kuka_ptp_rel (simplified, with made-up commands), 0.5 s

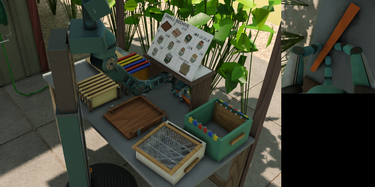R joints -37 32 54 -24 -32 -151, 585 332 22, 28 11 -95, -89 -35 -30, 42, tips 0 -29 152, 25 15 152, -25 15 152. Torso joints 648. Base. Camera 72 -1353 1360, 11 79 -61, 99 -13 1

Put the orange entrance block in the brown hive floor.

PTP_REL {A1 0.13, A2 1.40, A3 -2.58, A4 0.26, A5 0.08, A6 -0.24}
GRIP(42.4)
